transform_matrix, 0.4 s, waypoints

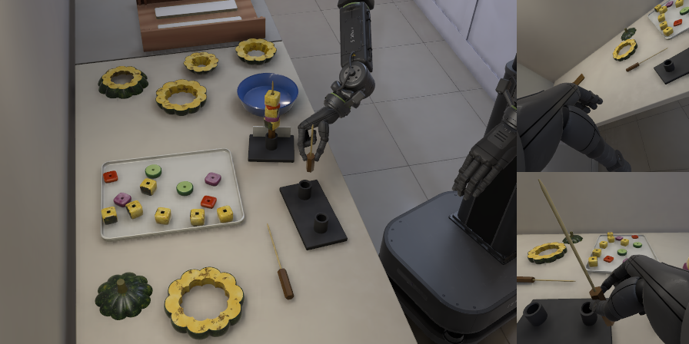R 621 -75 905, 40 55 -73, 83 -56 3, 4, tips 14 30 104, 13 54 105, 6 38 53, -8 36 47, -18 35 43. L 502 260 1054, 0 0 -100, -100 0 0, 81, tips 13 10 103, 18 -89 104, 3 -90 105, -11 -90 102, -24 -88 86. Base. Camera 1280 721 1850, -39 -60 -70, -84 54 0
right matrix: 0.394 0.825 0.405 0.621 0.612 -0.564 0.555 -0.075 0.686 0.029 -0.727 0.905; gripper: 0.004; thumb: 0.014 0.030 0.104; index: 0.013 0.054 0.105; middle: 0.006 0.038 0.053; ring: -0.008 0.036 0.047; little: -0.018 0.035 0.043
left matrix: 0.001 -1.000 -0.003 0.502 -1.000 -0.001 -0.001 0.260 0.001 0.003 -1.000 1.054; gripper: 0.081; thumb: 0.013 0.010 0.103; index: 0.018 -0.089 0.104; middle: 0.003 -0.090 0.105; ring: -0.011 -0.090 0.102; little: -0.024 -0.088 0.086
base: 0.000 0.000 0.000

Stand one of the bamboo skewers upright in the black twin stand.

right matrix: 0.288 0.779 0.557 0.644 0.366 -0.627 0.688 -0.061 0.885 0.006 -0.465 0.916; gripper: 0.000; thumb: 0.015 0.046 0.098; index: 0.014 0.041 0.101; middle: 0.006 0.038 0.052; ring: -0.008 0.036 0.048
left matrix: 0.001 -1.000 -0.004 0.502 -1.000 -0.001 0.000 0.260 0.000 0.004 -1.000 1.054
